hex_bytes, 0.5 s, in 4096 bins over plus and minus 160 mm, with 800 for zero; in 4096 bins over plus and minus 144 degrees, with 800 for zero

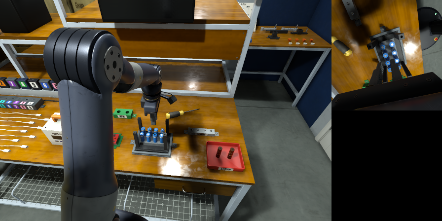R -64 553 535, -1 100 -1, -12 -1 -99, 22. Base. Camera 710, -2 68 73, 100 3 0

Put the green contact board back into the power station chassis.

7CB8097C6800800800CDD800800800
